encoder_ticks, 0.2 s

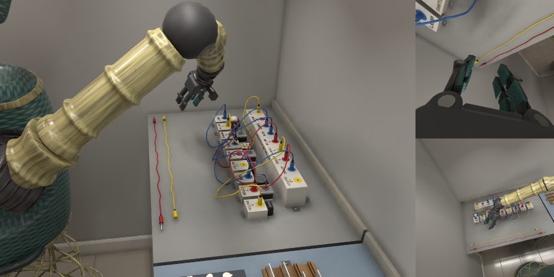R joints 130 12 49 100 -11 -38 112, 667 194 187, -14 58 -80, -97 -23 1, 50. Torso joints 584. Base. Camera 175 -1055 810, 36 78 -51, 91 -42 1
3529,2187,2609,3191,1925,1617,3327,50,584,0,0,2048

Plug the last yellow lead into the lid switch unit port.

3516,2172,2621,3234,1967,1790,3394,51,585,0,0,2048
